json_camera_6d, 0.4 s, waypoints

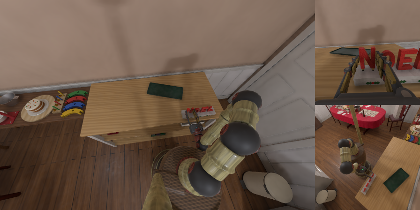R 287 65 918, -13 -82 55, 99 -11 8, 53. Base. Camera 1727, 0 -49 -87
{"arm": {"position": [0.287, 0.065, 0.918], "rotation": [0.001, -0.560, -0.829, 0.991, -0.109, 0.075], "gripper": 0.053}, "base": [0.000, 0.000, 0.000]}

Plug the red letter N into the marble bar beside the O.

{"arm": {"position": [0.287, 0.069, 0.925], "rotation": [0.001, -0.560, -0.829, 0.991, -0.109, 0.075], "gripper": 0.042}, "base": [0.000, 0.000, 0.000]}
